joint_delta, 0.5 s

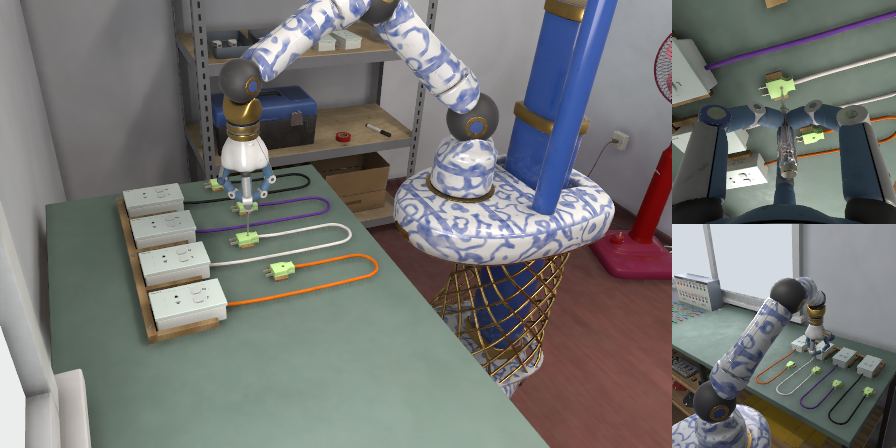R joints 26 40 41 86 -29 67 -113, 570 5 93, -2 -3 -100, -70 71 0, 7, tips 0 -9 130, 9 6 130, -11 8 130. Torso joints 429. Base. Camera 831 964 686, -36 -76 -54, -92 40 5

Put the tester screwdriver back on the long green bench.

R510509517497485505452512t498517486i469488465m532484460 B500500500
